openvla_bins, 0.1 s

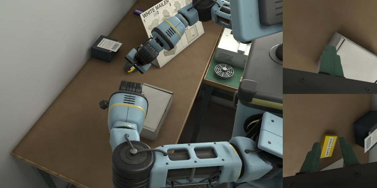R -52 -130 1314, -38 19 91, -73 -66 -17, 38. L -63 99 1052, -13 51 85, 10 -85 52, 0. Base. Camera 1015, 1 -65 -76

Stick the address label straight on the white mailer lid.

122 108 136 142 121 139 87 128 128 128 128 128 128 1 128 128 128
